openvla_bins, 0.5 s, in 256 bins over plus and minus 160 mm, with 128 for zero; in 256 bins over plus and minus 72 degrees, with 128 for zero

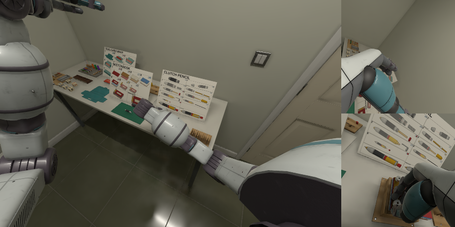R -70 58 875, 0 69 72, 68 -53 51, 11, tips 22 41 153, 34 72 155, 9 74 154. L -277 -357 424, 59 -33 74, 79 41 -45, 119, tips 21 14 152, 30 -130 154, 6 -130 154. Base. Head -22 46. Camera 749, 0 -69 -72

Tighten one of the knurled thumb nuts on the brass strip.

128 127 127 128 108 108 28 127 124 129 128 130 128 128 131 129 128 128 128 128 128 128 255 128 128 128 128 128 128 128 128 128 128 128 128 128 128
